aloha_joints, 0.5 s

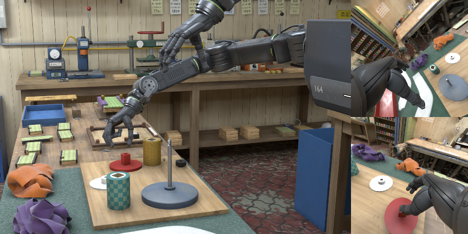R joints 72 64 -90 77 107 -30 13, 605 -351 89, 3 47 -88, 100 -6 0, 39, tips 13 14 104, 20 65 105, 5 65 105, -8 34 56, -18 33 50. L joints 132 15 -113 98 92 -68 82, 522 -15 351, 0 0 -100, -100 0 0, 81, tips 13 10 103, 18 -89 104, 3 -90 105, -11 -90 102, -24 -88 86. Torso joints 720. Base. Camera 852 909 459, -31 -92 -22, -95 32 0
[2.308, 0.258, -1.970, 1.710, 1.610, -1.187, 1.427, 1.00, 0.013, 0.010, 0.103, 0.018, -0.089, 0.104, 0.003, -0.090, 0.105, -0.011, -0.090, 0.102, -0.024, -0.088, 0.086, 1.255, 1.117, -1.563, 1.341, 1.861, -0.529, 0.219, 0.48, 0.013, 0.014, 0.104, 0.020, 0.065, 0.105, 0.005, 0.065, 0.105, -0.008, 0.034, 0.056, -0.018, 0.033, 0.050, 0.720, 0.000, 0.000, 0.000]

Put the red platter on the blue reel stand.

[2.309, 0.258, -1.970, 1.711, 1.610, -1.188, 1.427, 1.00, 0.013, 0.010, 0.103, 0.018, -0.089, 0.104, 0.003, -0.090, 0.105, -0.011, -0.090, 0.102, -0.024, -0.088, 0.086, 1.158, 1.044, -1.377, 1.142, 2.156, -0.824, -0.370, 0.48, 0.013, 0.013, 0.104, 0.020, 0.065, 0.105, 0.005, 0.065, 0.105, -0.009, 0.034, 0.056, -0.018, 0.033, 0.050, 0.720, 0.000, 0.000, 0.000]
